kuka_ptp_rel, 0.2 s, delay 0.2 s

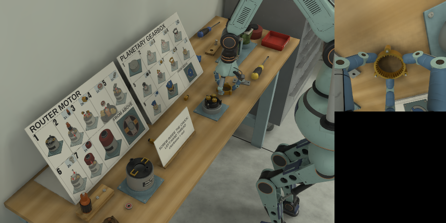R joints -13 27 125 -6 20 -17, 358 92 15, -1 0 -100, 81 59 -1, 53, tips 0 -36 141, 30 17 137, -29 17 137. Torso joints 256. Base. Camera -172 1388 1086, 40 -64 -66, -84 -54 0

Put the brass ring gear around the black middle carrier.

PTP_REL {A1 -1.17, A2 -4.10, A3 -0.50, A4 0.35, A5 4.64, A6 -6.51}
GRIP(38.9)
